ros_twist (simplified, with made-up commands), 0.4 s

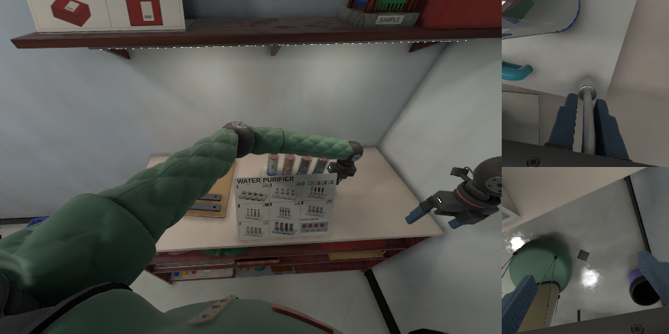R 438 -500 316, 0 0 -100, 0 -100 0, 110. L 739 -350 98, -1 0 -100, 5 -100 0, 18. Base. Head 7 47. Camera 141 -1 814, 67 9 -74, 12 -99 -1

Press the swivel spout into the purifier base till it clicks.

right_twist: {linear: {x: 0.000, y: 0.000, z: 0.000}, angular: {x: 0.00, y: 0.00, z: 0.00}}
right_gripper: {position: 0.110}
left_twist: {linear: {x: -0.001, y: -0.001, z: 0.132}, angular: {x: 0.01, y: -0.02, z: 0.00}}
left_gripper: {position: 0.018}
cmd_vel: {linear: {x: 0.000, y: 0.000}, angular: {z: 0.000}}
head: {pan: 0.00, tilt: 0.00}
